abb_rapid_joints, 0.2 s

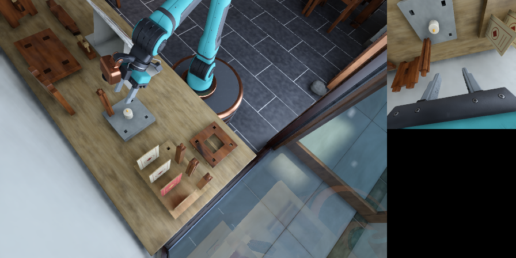R joints -38 -9 103 -12 52 20, 575 361 260, 54 23 -81, -39 92 0, 51. Camera 561 812 919, -25 -35 -90, -93 34 12
MoveAbsJ [-38.3,-9.3,103.1,-11.8,51.7,20.0], vmax, fine, tool0;
g_MoveTo 50.5;

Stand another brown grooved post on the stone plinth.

MoveAbsJ [-46.8,-9.0,102.9,-17.7,54.0,30.8], vmax, fine, tool0;
